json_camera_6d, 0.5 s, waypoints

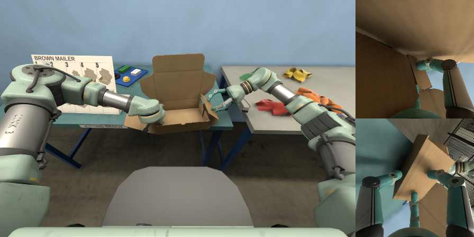R 184 -64 611, -80 46 37, -59 -50 -63, 62, tips 0 -39 147, 34 19 147, -34 19 147. L -108 -20 651, -3 3 100, -100 3 -3, 0, tips 0 11 132, 3 -4 132, -7 -4 131. Base. Head 0 47. Camera 487, 0 -68 -73
{"right": {"position": [0.184, -0.064, 0.611], "rotation": [0.105, 0.729, -0.676, -0.587, -0.504, -0.634], "gripper": 0.062, "thumb": [0.000, -0.039, 0.147], "index": [0.034, 0.019, 0.147], "middle": [-0.034, 0.019, 0.147]}, "left": {"position": [-0.108, -0.020, 0.651], "rotation": [0.033, 0.999, -0.029, -0.999, 0.032, -0.032], "gripper": 0.000, "thumb": [0.000, 0.011, 0.132], "index": [0.003, -0.004, 0.132], "middle": [-0.007, -0.004, 0.131]}, "base": [0.000, 0.000, 0.000], "head": [0.002, 0.823]}

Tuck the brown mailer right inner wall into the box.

{"right": {"position": [0.122, -0.067, 0.599], "rotation": [0.106, 0.729, -0.677, -0.841, -0.297, -0.452], "gripper": 0.062, "thumb": [0.000, -0.039, 0.147], "index": [0.034, 0.019, 0.147], "middle": [-0.034, 0.019, 0.147]}, "left": {"position": [-0.108, -0.011, 0.659], "rotation": [0.029, 0.999, -0.041, -0.999, 0.028, -0.034], "gripper": 0.014, "thumb": [0.000, -0.007, 0.118], "index": [-0.018, 0.010, 0.107], "middle": [0.016, 0.009, 0.109]}, "base": [0.000, 0.000, 0.000], "head": [0.002, 0.823]}
